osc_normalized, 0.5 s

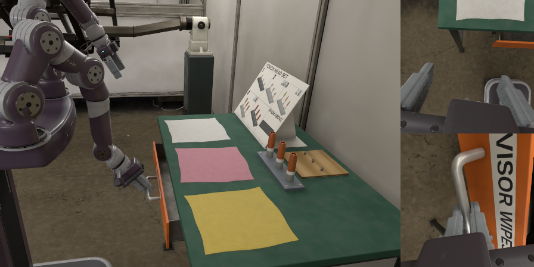R 384 -12 733, 65 0 -76, 76 0 65, 12. L 296 367 1076, 47 3 -88, -12 -99 -9, 94. Base. Camera 343 -1031 1414, 20 89 -41, 98 -20 4

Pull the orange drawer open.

[-0.179, -0.004, 0.001, 0.000, 0.000, 0.000, 1.00, 0.000, 0.000, 0.000, 0.000, 0.000, 0.000, -1.00, 0.000, 0.000, 0.000]
